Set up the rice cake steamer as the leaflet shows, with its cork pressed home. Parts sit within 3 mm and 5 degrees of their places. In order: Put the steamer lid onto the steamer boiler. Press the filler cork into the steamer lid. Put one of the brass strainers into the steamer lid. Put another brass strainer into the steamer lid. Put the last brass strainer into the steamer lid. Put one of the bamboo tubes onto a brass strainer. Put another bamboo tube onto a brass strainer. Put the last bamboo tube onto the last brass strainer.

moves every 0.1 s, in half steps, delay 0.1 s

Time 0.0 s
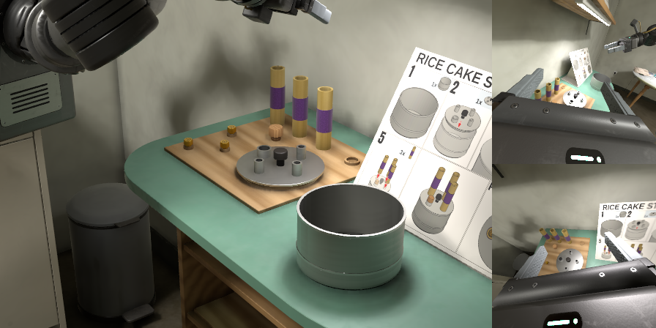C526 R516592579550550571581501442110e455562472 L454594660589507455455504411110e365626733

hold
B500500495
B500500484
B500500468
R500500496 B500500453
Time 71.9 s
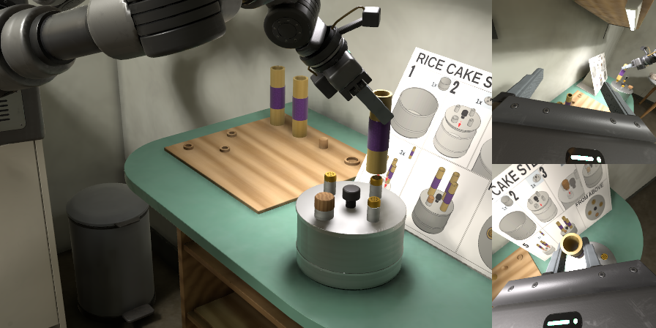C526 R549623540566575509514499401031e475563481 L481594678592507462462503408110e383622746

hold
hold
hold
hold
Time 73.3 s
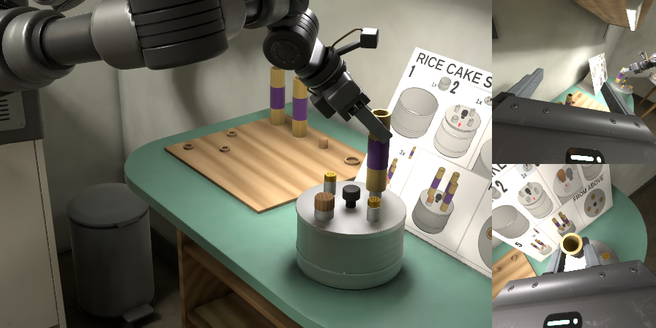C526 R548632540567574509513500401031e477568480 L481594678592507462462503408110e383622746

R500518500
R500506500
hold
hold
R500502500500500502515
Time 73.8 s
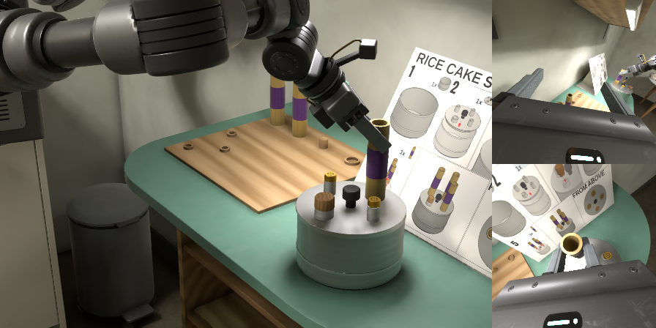C526 R548634540567574509513500401031e477569480 L481594678592507462462503408110e383622746

hold
hold
hold
hold
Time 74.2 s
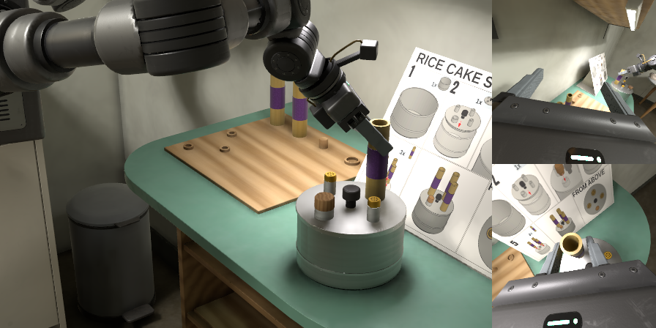C526 R548635540566574509513500401046e477569480 L481594678592507462462503408110e383622746

hold
R492488498
R482472497
R466452499
R454438508500498500510e482460497
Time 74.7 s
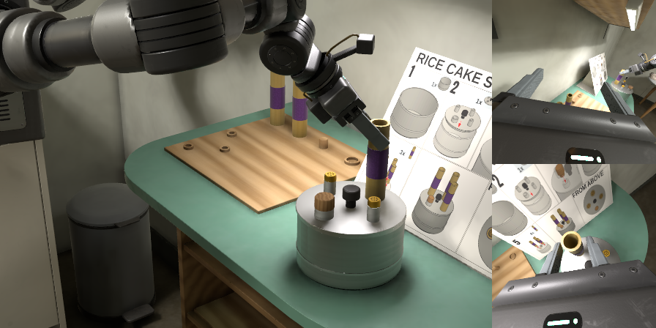C526 R545630540566574509513500401046e475567479 L481594678592507462462503408110e384622746

R446444542500494500500e495452520
R443462578500490500500e512448547
R444478602498488500500
R447484610498486500500
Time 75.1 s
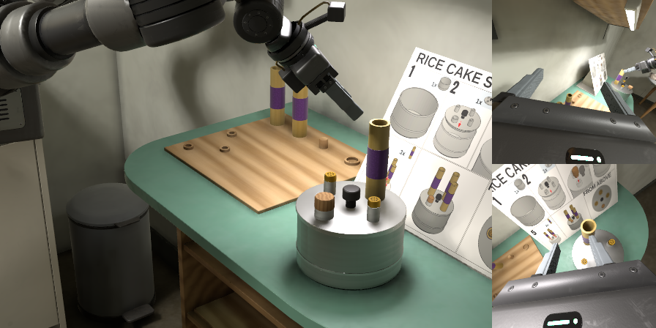C526 R534621553566574513519500402056e477557486 L481594678592507462462503408110e383622746

R451494612500486500500
R455506614500488500500e532466599
R461516612500488500500e530472605
R467526613500486502500e530486605
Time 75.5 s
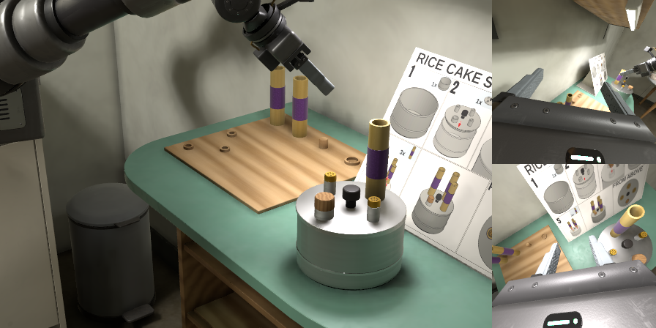C526 R525622575565574518528499404056e483550506 L481594678592507462462503408110e383622746

R471534615500484502500e530502603
R477540613500484500500e528512601
R479546611502484500500e524522601
R479548609502486500500
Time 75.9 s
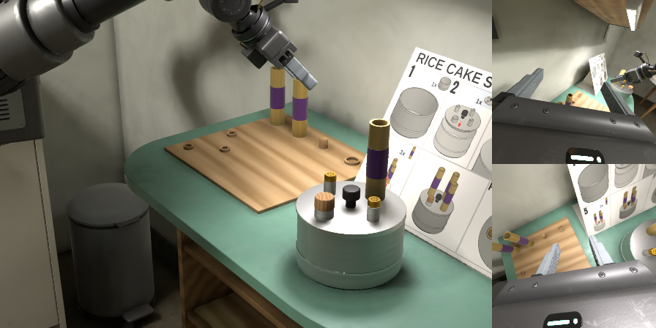C526 R520629598562574525538499407056e488552527 L481594678592507462462503408110e384622746

R481548609500486500500
R481548609500486500500
R481550609500486500500
R484550607502486500500e502542590
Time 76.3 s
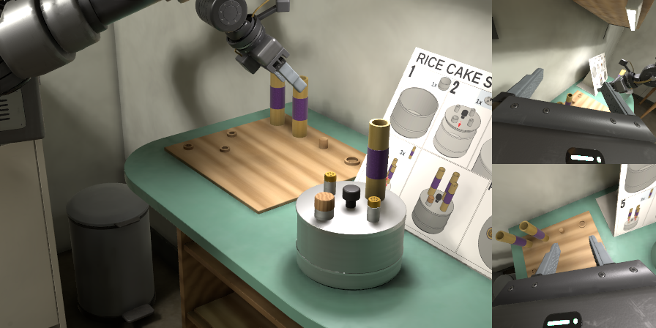C526 R517639620559575530546499411056e491559547 L481594678592507462462503408110e384622746

R483550609502486500500
R484548605500486498500
R486548598500486498500
R493544582502488500500
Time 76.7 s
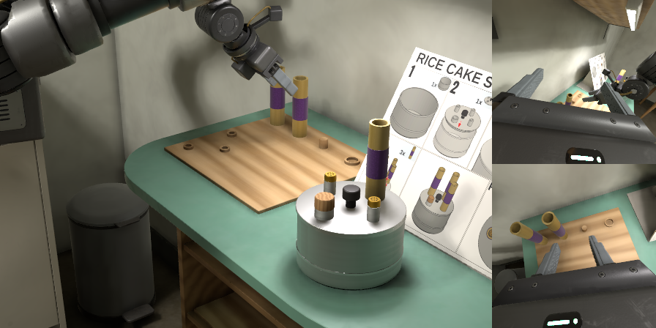C526 R513649641556574536554499416056e490569565 L481594678592507462462503408110e384622746

R502534554502490500500
R507522530
R507512512
R504506504
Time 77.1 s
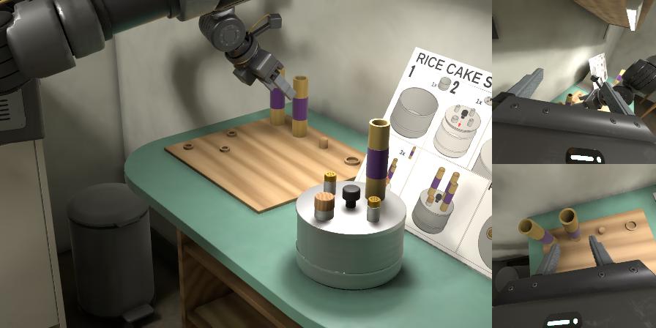C526 R514655650555574539558500418056e490574570 L481594678592507462462503408110e384622746

hold
hold
hold
R508502504
R516508509
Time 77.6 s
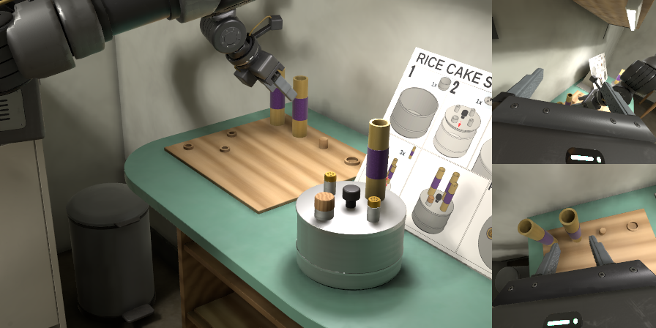C526 R514655650555574539558500418056e490575570 L481594678592507462462503408110e383622746

R525514517
R533516521
R535512523
R533508523e493506516
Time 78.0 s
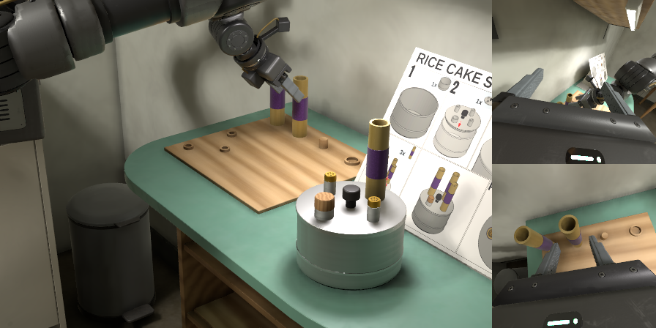C526 R520658653555574539558500418056e490579572 L481594678592507462462503408110e383622746

R527502519e495506514
R519500513e496502512
R510498506e498500504
Re500502502
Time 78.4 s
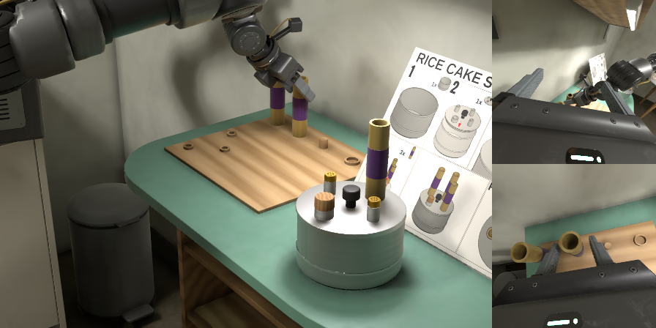C526 R525658657555574539558500418056e489579574 L481594678592507462462503408110e383622746

hold
R500500500500500500460
R500500500500500500460
R500500500500500500460
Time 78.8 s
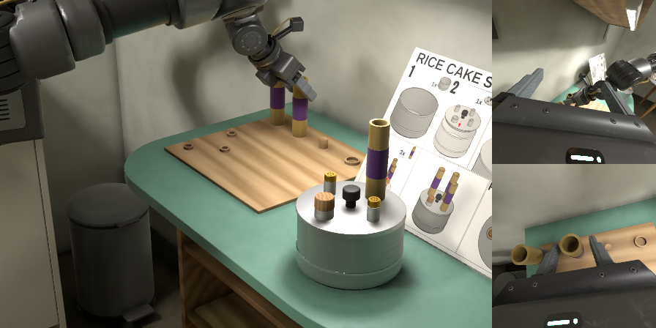C526 R525658657555574539558500418047e489579574 L481594678592507462462503408110e383622746

R500500500500500500460
hold
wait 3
R500486500
R500470498
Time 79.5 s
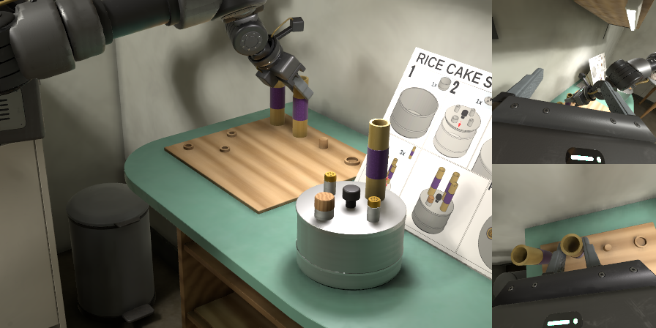C526 R525658657555574539558500418031e489579574 L481594678592507462462503408110e383622746

R500444490
R499428476500502500500
R500434440500506500500
R500450408500510500500
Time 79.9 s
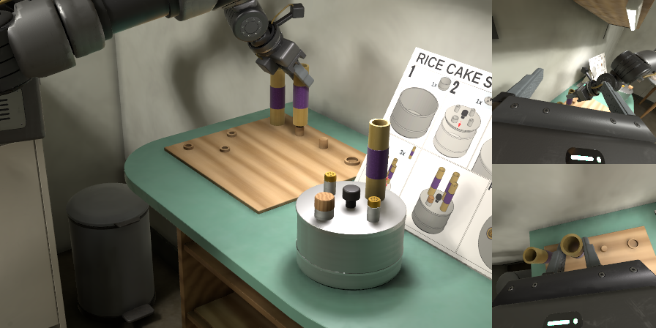C526 R525647654555574538557500418031e489570568 L481594679592507462462503408110e383622746

R503464386500514500500e514454414
R503468382500514500500
R503470384498514502500
R501468384498514502500
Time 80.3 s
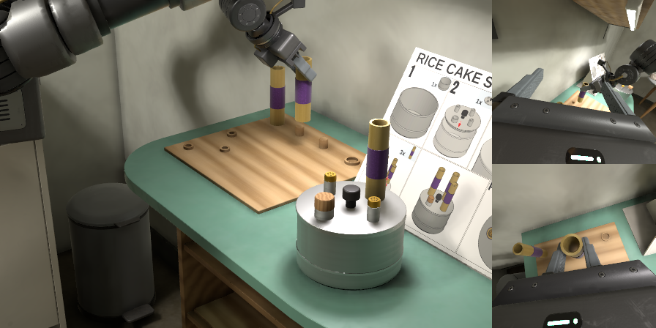C526 R525640632558574534550500413031e492562551 L481594678592507462462503408110e383622746

R503468382500514500500
R503470380500514500500e494468406
R503470380500514500500e488468405
R501468382498514500500
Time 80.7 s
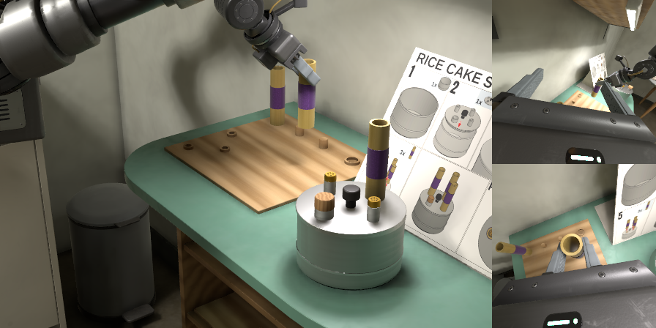C526 R526633609561574528542500409031e491556532 L481594678592507462462503408110e383622746

R501470384498514500500
R501470384498514502500
R501470382500514502500
R503468380500514500500e462490394
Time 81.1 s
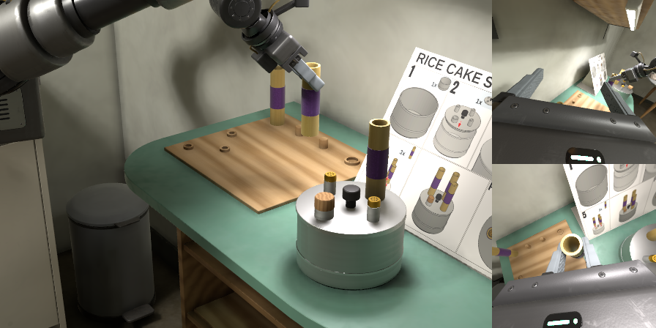C526 R526627586563574522533500406031e486553511 L481594679592507462462503408110e383622746

R503468382500514500500e458494396
R503470382500514500500e454500398
R507472382500514500500e446498402
R511474382500516500500e442498408
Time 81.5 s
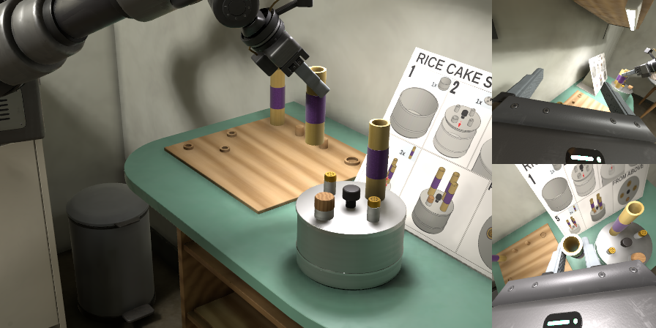C526 R526621562565574516524500403031e477553490 L481594678592507462462503408110e383622746

R519478383498516500500e446514414
R527484385498516500500e453532420
R544496394500514500500e465542434
R560508404500512500500
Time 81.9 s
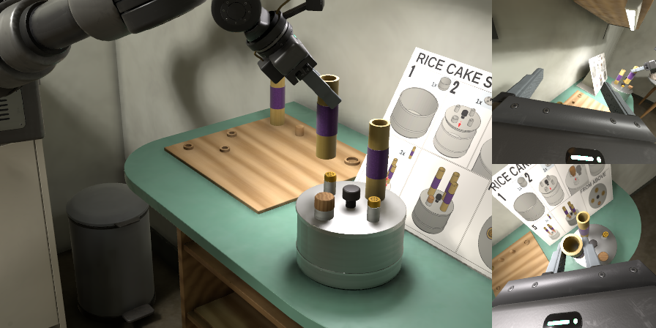C526 R530617539566574509514500401031e467558474 L481594678592507462462503408110e383622746

R569518419500512500500
R565522439500512500500
R546522462
R525520481498506498500
